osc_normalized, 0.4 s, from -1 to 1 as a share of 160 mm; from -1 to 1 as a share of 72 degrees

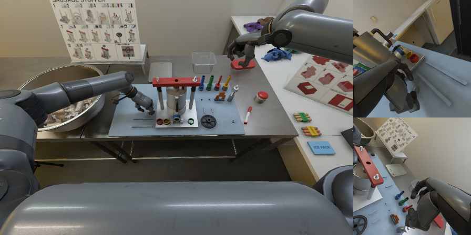R 582 -249 331, 0 1 -100, 90 43 0, 12, tips 17 26 108, 26 66 109, 6 44 74, -13 40 67. L 540 172 31, 0 0 -100, 25 97 0, 16, tips 17 -24 108, 26 -68 109, 6 -44 75, -13 -40 67. Base. Head 0 58. Camera 119 -1 655, 52 0 -85, -1 -100 0

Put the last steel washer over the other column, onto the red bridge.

[0.001, -0.002, 0.000, 0.001, 0.001, -0.002, 0.75, 0.000, 0.000, 0.000, 0.000, 0.000, 0.000, 0.000, 0.000, 0.000, 0.000, 0.000, 0.000, 0.004, 0.004, -0.025, 0.000, 0.003, 0.005, 0.67, 0.000, 0.000, 0.000, 0.000, 0.000, 0.000, 0.000, 0.000, 0.000, 0.000, 0.000, 0.000, 0.000, 0.000, 0.000, 0.000, 0.000]
